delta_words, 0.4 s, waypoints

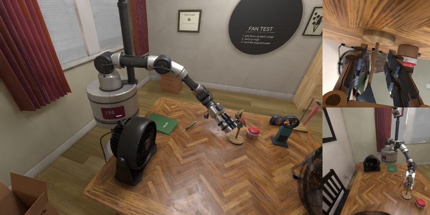R 400 597 706, 52 44 -73, 82 0 58, 44. Camera 1421, -1 54 84, 100 1 0

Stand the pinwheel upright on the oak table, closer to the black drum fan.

R right 25 down 11 near 34 tipaway 0 close 18
